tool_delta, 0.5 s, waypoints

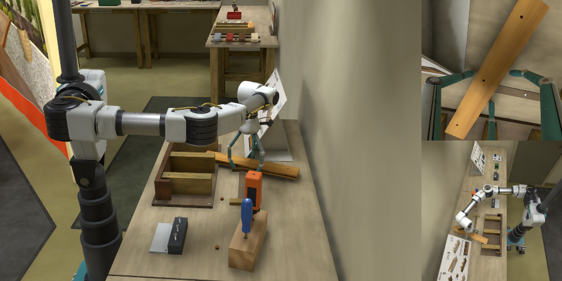R 132 784 1337, 0 100 -1, -39 0 -92, 98, tips 0 -55 199, 48 28 199, -48 27 200. Base. Camera 815, -1 45 89, 100 2 0

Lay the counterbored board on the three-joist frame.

R500500500500500500470t500511500i485491500m515491500 B500500500
